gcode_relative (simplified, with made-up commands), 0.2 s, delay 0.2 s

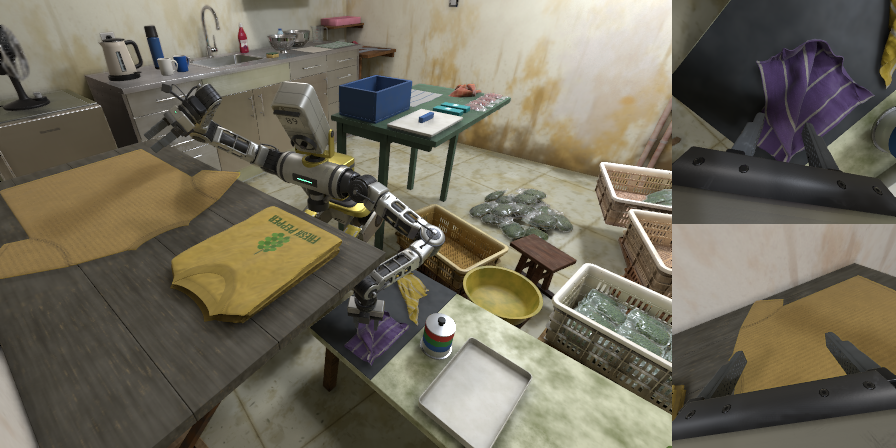R 515 -226 640, 81 -35 -46, -39 -92 1, 110. L 335 412 69, -15 -4 -99, -37 93 2, 53. Base. Camera 1018 773 1003, -68 -47 -56, -56 83 -2

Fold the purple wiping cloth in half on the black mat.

T2 G91 G1 X-13.6 Y-13.3 Z-9.1 A-1.5 B1.9 C6.9 S52.7
